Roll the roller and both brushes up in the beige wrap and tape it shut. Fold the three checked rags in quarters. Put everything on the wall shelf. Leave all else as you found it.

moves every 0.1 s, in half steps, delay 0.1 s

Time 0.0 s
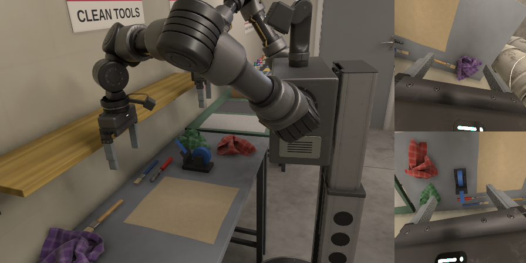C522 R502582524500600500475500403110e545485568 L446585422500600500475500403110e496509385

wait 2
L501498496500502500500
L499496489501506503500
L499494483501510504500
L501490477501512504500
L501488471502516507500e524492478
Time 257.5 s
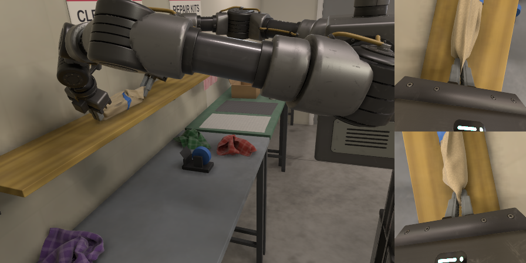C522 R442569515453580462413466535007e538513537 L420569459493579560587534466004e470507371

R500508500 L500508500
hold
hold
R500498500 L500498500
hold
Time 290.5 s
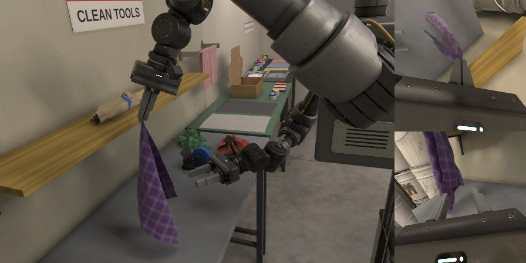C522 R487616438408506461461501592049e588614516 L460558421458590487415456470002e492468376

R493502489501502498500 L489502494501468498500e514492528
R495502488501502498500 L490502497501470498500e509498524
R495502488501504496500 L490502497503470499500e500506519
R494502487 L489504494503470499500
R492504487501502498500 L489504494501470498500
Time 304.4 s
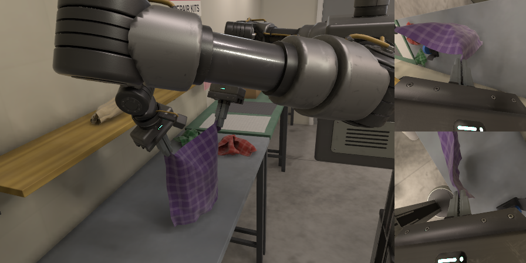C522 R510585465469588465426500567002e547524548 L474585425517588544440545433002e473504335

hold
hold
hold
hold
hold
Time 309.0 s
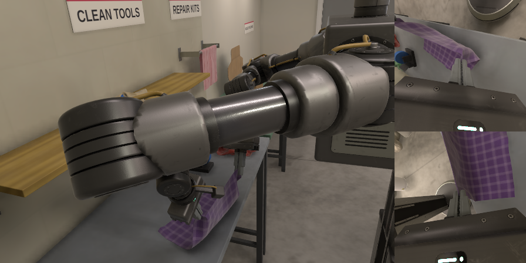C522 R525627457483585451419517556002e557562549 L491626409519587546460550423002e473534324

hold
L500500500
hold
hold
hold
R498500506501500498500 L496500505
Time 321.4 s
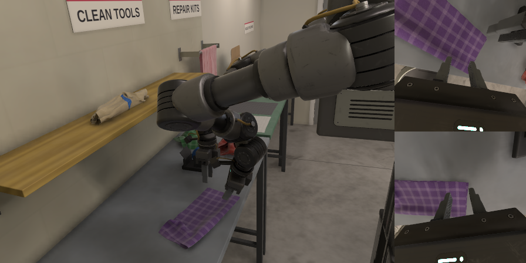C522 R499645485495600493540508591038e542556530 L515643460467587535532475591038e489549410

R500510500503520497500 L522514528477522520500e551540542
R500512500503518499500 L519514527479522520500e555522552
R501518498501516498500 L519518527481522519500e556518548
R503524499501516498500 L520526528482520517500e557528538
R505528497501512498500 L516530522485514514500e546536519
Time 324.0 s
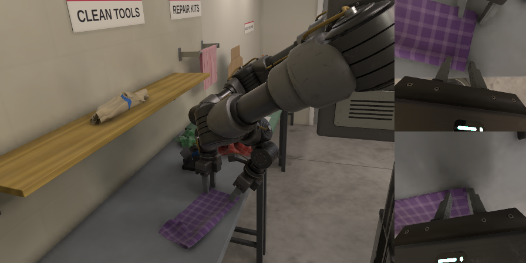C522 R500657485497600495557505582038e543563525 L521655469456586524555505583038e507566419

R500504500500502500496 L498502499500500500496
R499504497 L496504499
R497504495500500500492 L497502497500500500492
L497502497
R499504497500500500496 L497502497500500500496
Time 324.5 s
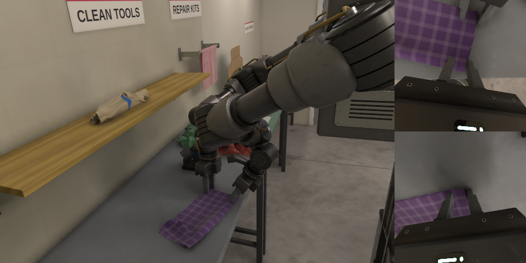C522 R500657484497600495557506582030e543563524 L520656469456586524555505583030e507566418

R497504495 L494502498
R497504495501500498495 L494504498500500500496
R497504495 L495504496
R497506497502500501496 L497502495500500500496
R497506497 L496504494
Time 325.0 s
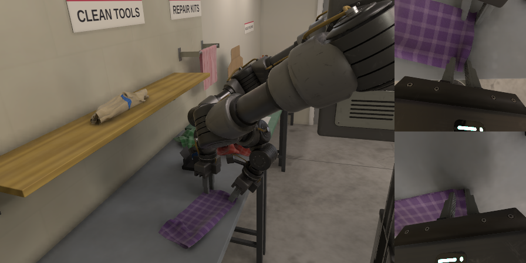C522 R499657483497600496557505582018e542563523 L519656468455586524555505583018e506566418

R497504497500500500496 L497504497501500498496
L495504496
R497506497501500498493 L495504496498500499493
R496506494500500500493 L494504494498500499493
R496506494 L496504494
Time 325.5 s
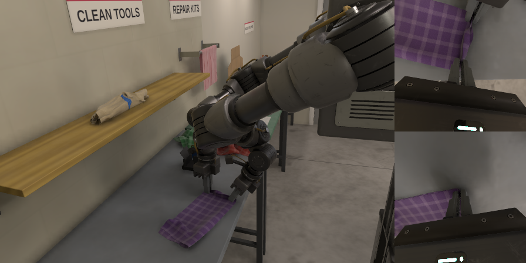C522 R498657482497600496557505582005e542563522 L519656467456586524555505583006e505565417

R496504494500500500495 L494504492
R494504494
L496504494
L497506497500500500500
hold
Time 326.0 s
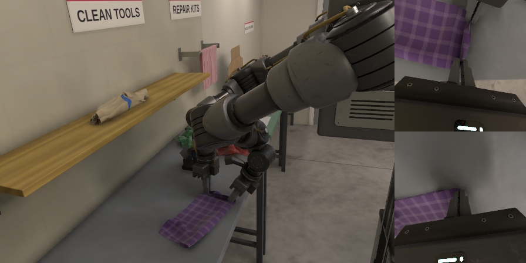C522 R497657481497600496557505582003e541563521 L518656466456586525555505583006e504565416

L499504497
hold
hold
R498498499 L497498497
R498490499 L497490497e495506490
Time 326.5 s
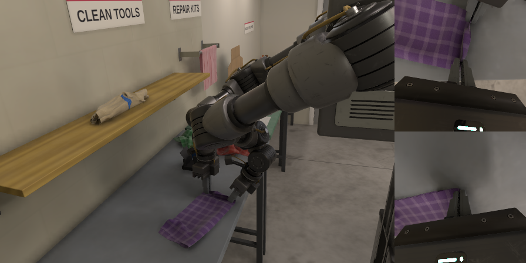C522 R497657481497600496557505582003e541563521 L518656466456586524555505583006e504565416

R496478499500502500500 L497478497
R497468497 L497468497500502500500
R496464494500504500500 L492464493499504502500
R496464494497508501500 L491464489497506501500
R494466492497508501500 L491466489498508499500
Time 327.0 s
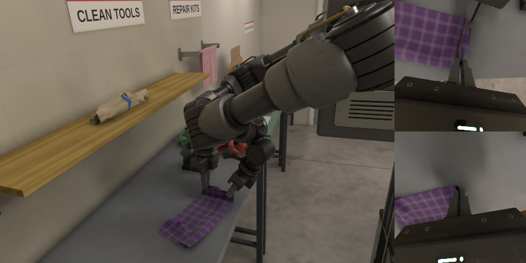C522 R496649480496600495560506580003e540560523 L516648464456586525558506582006e500563414

R492468493497508501500e489476507 L489468490498508499500e480466504
R492466491497508501500e485466506 L489466488497506501500e480454515
R494468494497510501500e487466508 L489466488497506501500e484450518
R497476495e488472505 L492476491497506501500e487458513
R499482497500504500500e491478503 L496484494e492470510
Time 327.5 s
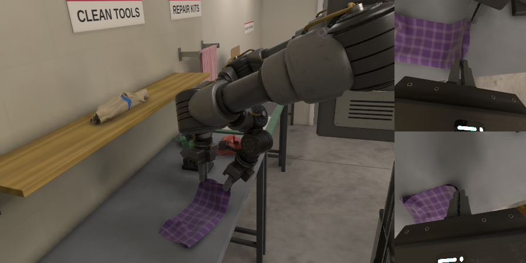C522 R495640478495600494566508575003e537552525 L513639461457587526563507577006e495552416

R499492497 L499492497e498484508
hold
hold
hold
R501492498497506501500 L497492497500506500500
R497482497497512501500 L490482492501512503500e484470497
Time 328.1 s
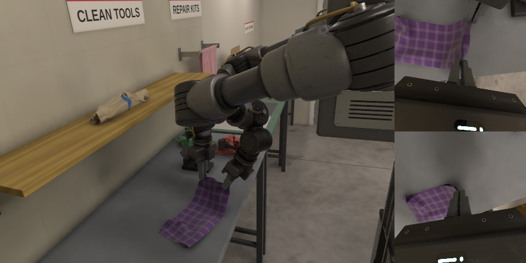C522 R494639478495600494567508574003e536551525 L513638461458587526563508577006e494550417

R493470496496520501500e497478510 L482470486503518505500e474450496
R492462493493526502500e496468513 L475462481502522507500e465450484
R492456493493528502500e497470516 L471458478500526506490e459454465
R494456494493528502500e498470514 L472456476500526506500e455456458
R494456492493530502500e498464514 L471454478502526507500e452464447
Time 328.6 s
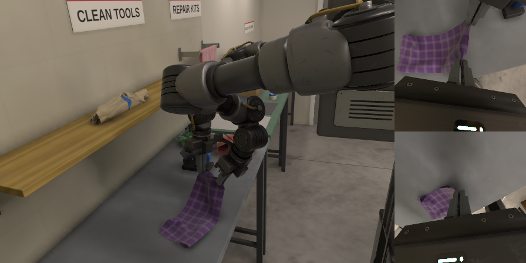C522 R493630477491599490581513557003e536544529 L507629456459584536577511563006e485537411

R496456492493530502500e498468514 L473456481504526508500e451472431
R498454493494530504500e499466515 L474456483504526506500
R498454493494530504500e499464515 L476454484503526505500
R500454494494530504500e503472516 L475452486502528507500
R502454492494532506500e504476514 L477454488504528508500
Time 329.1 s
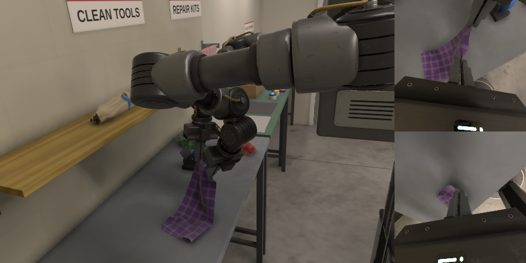C522 R492617475484598488593519531003e535535532 L500616451464581547589515543004e473528391

R504454493494532506500e502468513 L478456489504526506500
R504454493494530506500e499456510 L478454489504526506500
R504456493494530506500e498460506 L479454487504528508500
R504456493494532506500e497460503 L481454487504528508500
R507456492494532506500e494454498 L482454490504526506500
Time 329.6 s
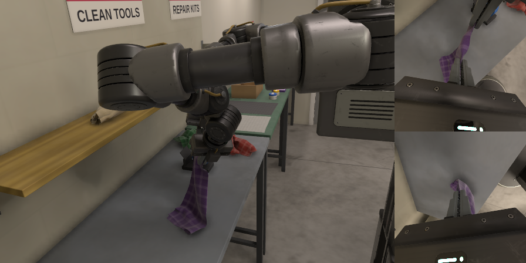C522 R493605473474596488597526502003e535525535 L494604448472577557596520520004e467522367

R511456491496530505500e490446492 L484456493504528506500
R514456490496530505500e486440485 L487458494505528504500
R516460489496530505500e486436479 L490460492505528504500
R521464486496532505500e486432472 L496462492505528504500
R525468487498530506500e484436465 L501466492505526504500
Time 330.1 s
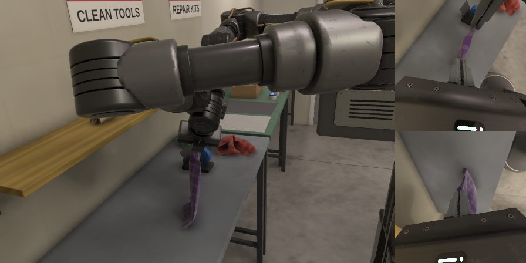C522 R496593470466594493591531473003e532508530 L490592446484573566597524497004e467518348

R524480491498522506500e487452468 L506480494503518503500
R521492492497514503500e491470476 L510492495501512503500
R514500496497508501500
hold
hold
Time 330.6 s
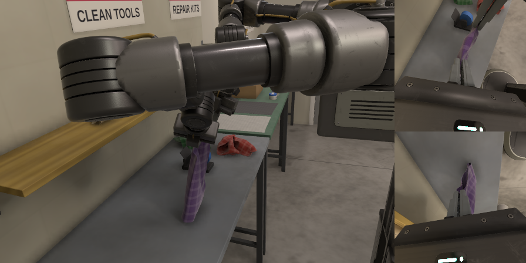C522 R501590468462592497585534459002e530501525 L491589444491572569595526485004e468518344

hold
hold
hold
hold
hold
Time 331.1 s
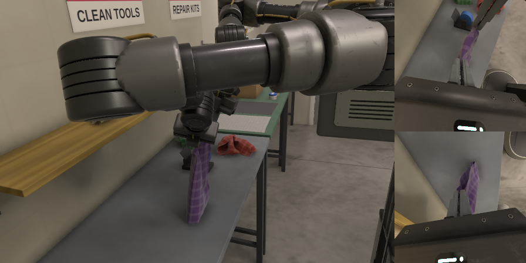C522 R501590468462592497585534459002e530501525 L491589444491572569595526485004e468518344

hold
hold
hold
hold
hold
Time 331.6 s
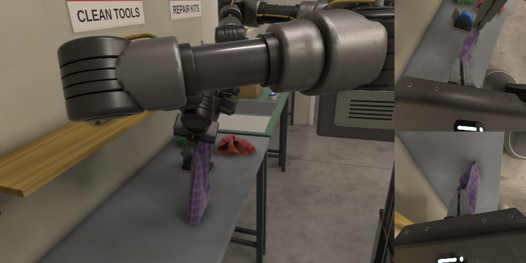C522 R501590468462592497585534459002e530501525 L491589444491572569595526485004e468518344

hold
hold
hold
hold
R495504503 L495504503
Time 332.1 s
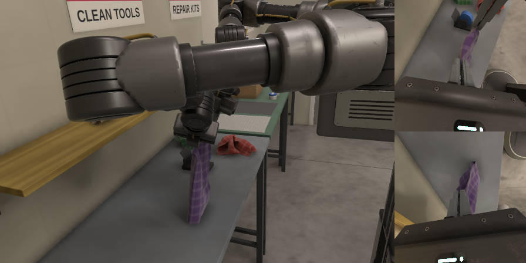C522 R501590468462592497585534459002e530501525 L491589444491572569595526485004e468518344

R488508505503500499500 L490508505497502501500
R478516510 L480514508
R471522512503500499500 L471520512
R468524513 L468524513497500501500
R468524513504500501500 L468524513
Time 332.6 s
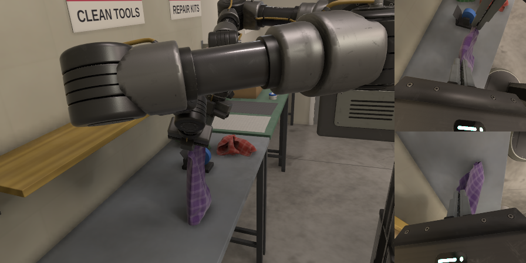C522 R495595470463593499585533460002e530505526 L485593447491573568595526484004e468520345

R468524515 L470526513499500502500
R470526513 L471526512
R470526513501502503500 L469526511499498502500
R470528513 L470526513499498502500
R469528511501500503500 L470526513
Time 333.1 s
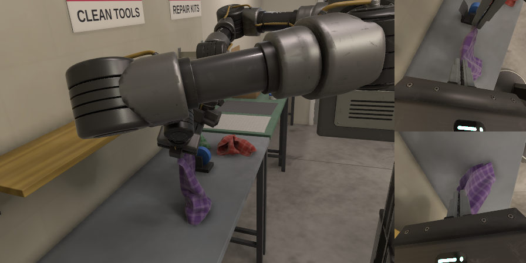C522 R487602474462593501585535460002e529512526 L477601450489573567595527485004e468525347

R470526513 L469528511501500503500e502516513
R470526513501500503500 L471528512501498504500
R470526513e496514492 L471526512e499510508
R471528512503502503500e495514490 L471526512e501516511
R471528512 L471528512499498502500
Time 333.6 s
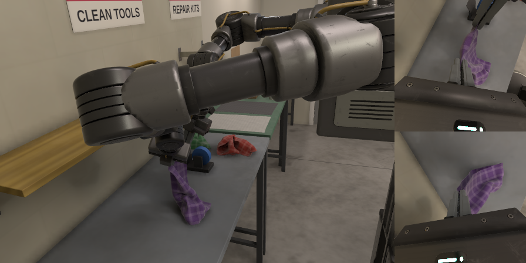C522 R478610478461592502584537460002e529517525 L469608454487573567595529486004e468530351

R472528510501500503500 L471530512
R471528512501500503500 L471528512501498504500
R473530512503500503500 L475530513
R473530512 L473530512
R475530513501502504500 L473530510499498502500
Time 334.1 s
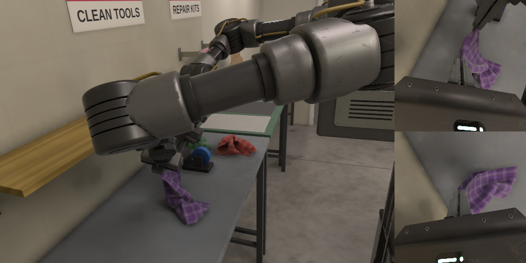C522 R470618481459591504583539461002e528524523 L461617457485573567594531487004e469535355

R473528512501502504500 L473530510501498504500
R473530510503500503500 L471530512501498504500
R473528510503500503500 L472530510501498504500
R473530512 L473528512
R473528512501500504500 L473530510499498502500
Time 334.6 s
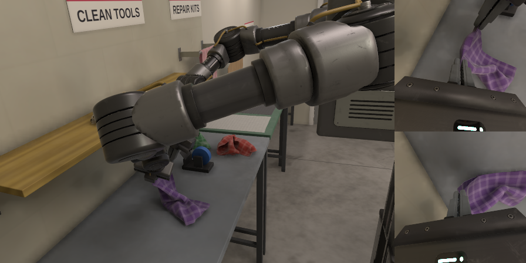C522 R463626484457590506582542461002e527530520 L453625460482572567593534489004e470541360

R479522508 L480522508499498502500
R488514505501500503500 L488514505
R495506503 L495506503
hold
hold
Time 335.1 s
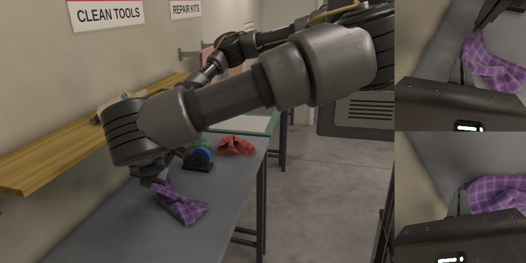C522 R460630485455589506582543462002e527533518 L450628461480572566593535490004e471544363

hold
L500500500
hold
R503496499 L503496497
R509488497 L510488495
R517476493503500499500e497476503 L517476493
R527464488503500497500e495464503 L527464490497500501500
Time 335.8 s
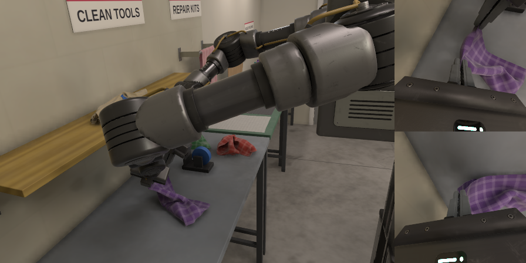C522 R461628485455589507582543462002e527531519 L451627461480572566593535490004e470542361

R533456483 L534456486
R537452485501502496500 L537454485496502499500
R536454486502500494500 L537456485
R534456486 L533454488
R535458484503500497500 L534456486498500499500
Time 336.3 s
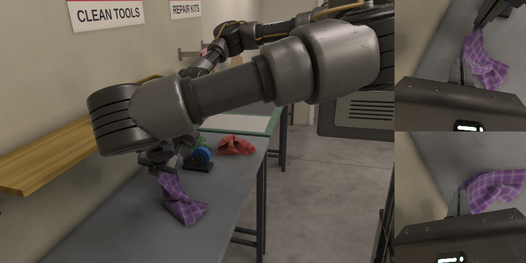C522 R470616481458590508583542463002e527522521 L460615457481574565593534489004e468534355

R537456485 L538458485496500499500e494460494
R537458485503500497500 L539460483496502501500
R539462483 L539462483
R540462481 L540462486498500499500
R541464484503502499500e494462485 L540462486498500499500
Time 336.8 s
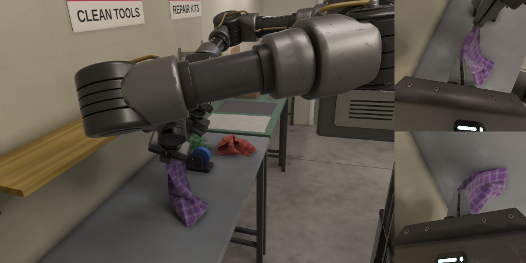C522 R480605476460591510584541464002e526514521 L471604452481575563593534488004e467525353

R541462484 L543462485497500501500
R542462482503500499500e494448475 L542464482497500501500
R542464480e495440471 L544464483
R544464481503500499500e496434467 L545466483497502501500
R546470481e497438463 L545470483
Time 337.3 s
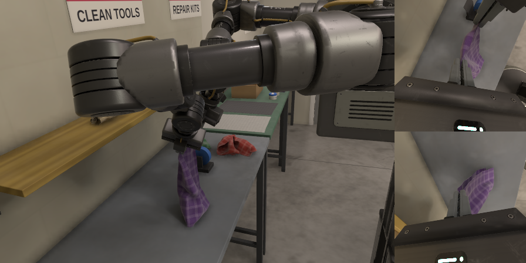C522 R491595472460591512584541464002e525499514 L482594448480576562593534487004e467516353

R548476482501500498500e498454468 L548474482498500499500
R549480480e499458466 L550480481
R551480479e499450451 L550482481
R546484481e499460458 L545486483
R534490486 L534488486
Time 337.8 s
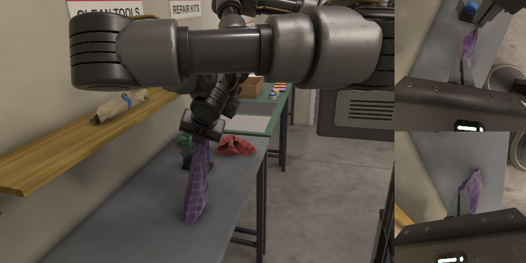C522 R504588467461591512584541464002e525486503 L495588443480576561593534487004e467509359

R518496491 L520494492
R505498497
hold
hold
hold
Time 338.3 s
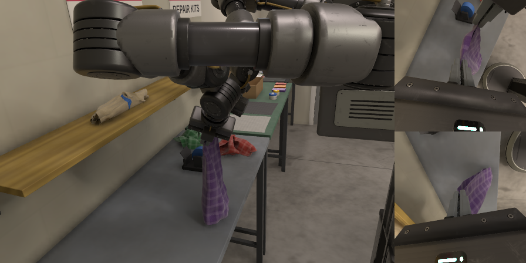C522 R508588465461591512584541464002e525485502 L499587442481577561593534487004e467507361

hold
hold
R502498501 L504500501
hold
R500500500
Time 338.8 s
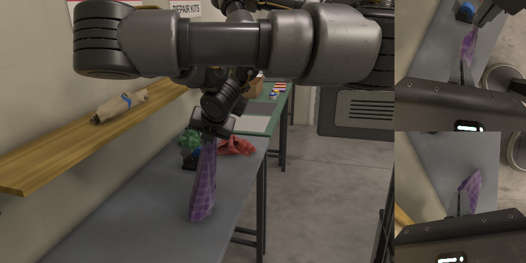C522 R508587465461591512584541464002e525485502 L499587442481577561593534487004e467507361

hold
hold
L500498500
hold
hold
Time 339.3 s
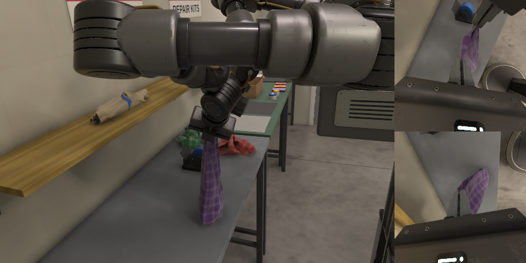C522 R508587465461591512584541464002e525485501 L499587442481577561593534487004e467507361

hold
hold
hold
hold
hold
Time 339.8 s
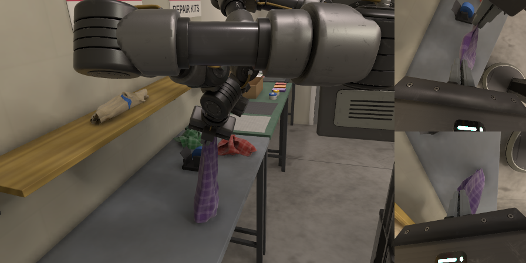C522 R508587465461591512584541464002e525485501 L499587442481577561593534487004e467507361

hold
hold
hold
hold
hold
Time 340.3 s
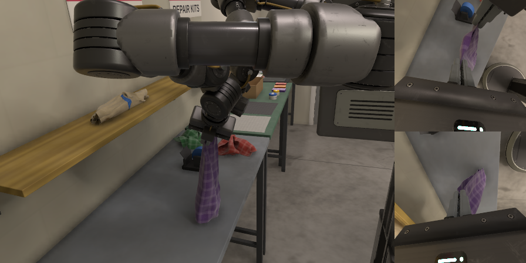C522 R508587465461591512584541464002e525485501 L499587442481577561593534487004e467507361

hold
hold
hold
hold
hold
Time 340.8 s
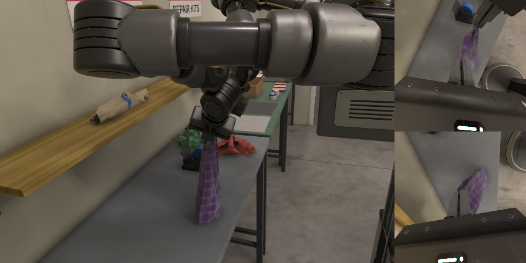C522 R508587465461591512584541464002e525485501 L499587442481577561593534487004e467507361

hold
R495504503 L493504502
R485508506 L485508506
R473514512 L472514510
R463520517 L460518512
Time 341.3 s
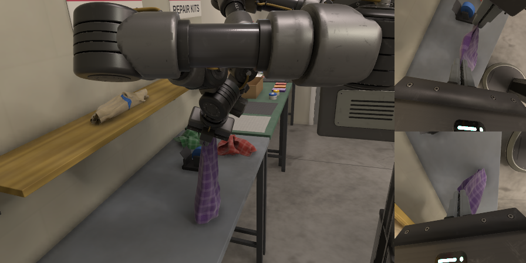C522 R506589466461591512584541464002e525488504 L497588443481577561593534487004e467510359

R458520518 L456518517
R458518518501500503500 L454516519501500503500
R458516520 L456516517
R456514517501500503500 L457514515501498503500e501512492
R456514517501500504500 L456514517501498503500
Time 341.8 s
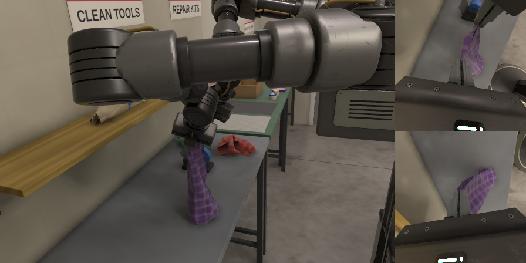C522 R494594471460591513584542464002e525494510 L485593447480576561593535487004e467517354

R458516520e501514511 L456514519501498504500
R458518520501500504500 L458518518
R458520518 L458522518503498503500
R459524516503500505500 L459524516503498503500
R460524514503500505500 L460524514503498505500
